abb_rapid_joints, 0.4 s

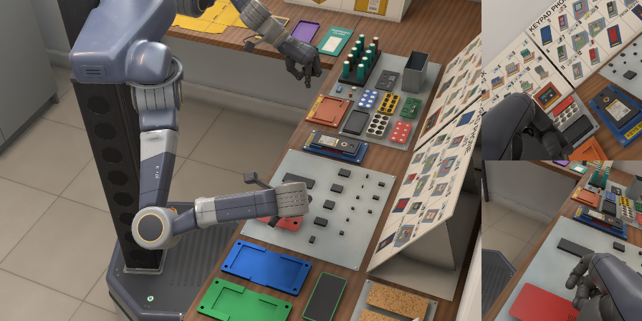R joints 81 52 -76 92 93 -101 -53, 347 -281 795, -33 11 -94, 33 94 -1, 30, tips 16 16 107, 16 78 107, 6 44 74, -10 40 66, -21 39 60. L joints 69 71 -101 135 29 -56 51, 412 114 881, 28 -13 -95, -85 42 -31, 0, tips 21 -44 80, 18 -44 123, 6 -44 74, -10 -40 66, -22 -38 59. Torso joints 480. Base. Camera 439 -1351 1992, -11 72 -69, 99 10 -6
T_ROB_R: MoveAbsJ [80.6,51.7,-76.3,92.1,93.2,-100.9,-52.6], vmax, fine, tool0;
T_ROB_R: g_MoveTo 29.7;
T_ROB_R: Set_thumb [15.5,16.0,106.9];
T_ROB_R: Set_index [16.0,77.9,107.5];
T_ROB_R: Set_middle [5.7,43.5,74.2];
T_ROB_R: Set_ring [-10.3,40.2,66.0];
T_ROB_R: Set_little [-21.2,38.8,59.6];
T_ROB_L: MoveAbsJ [69.3,70.7,-101.1,135.3,28.6,-56.5,50.9], vmax, fine, tool0;
T_ROB_L: g_MoveTo 0.0;
T_ROB_L: Set_thumb [21.0,-43.6,80.4];
T_ROB_L: Set_index [17.9,-44.3,123.2];
T_ROB_L: Set_middle [6.2,-43.5,74.4];
T_ROB_L: Set_ring [-9.9,-40.1,66.0];
T_ROB_L: Set_little [-22.4,-38.4,59.4];
Set_torso [479.8];
Set_base [0.0,0.0,0.0];

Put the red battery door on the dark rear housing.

T_ROB_R: MoveAbsJ [80.8,49.9,-77.7,90.3,91.0,-99.7,-55.1], vmax, fine, tool0;
T_ROB_R: Set_thumb [14.6,16.3,107.5];
T_ROB_R: Set_index [15.4,78.0,107.3];
T_ROB_R: Set_middle [5.7,43.5,74.3];
T_ROB_R: Set_ring [-10.4,40.4,66.1];
T_ROB_R: Set_little [-20.9,38.7,59.5];
T_ROB_L: Set_thumb [21.1,-44.5,80.7];
T_ROB_L: Set_index [17.7,-45.7,123.4];
T_ROB_L: Set_middle [6.0,-43.4,74.4];
T_ROB_L: Set_ring [-9.9,-40.2,66.6];
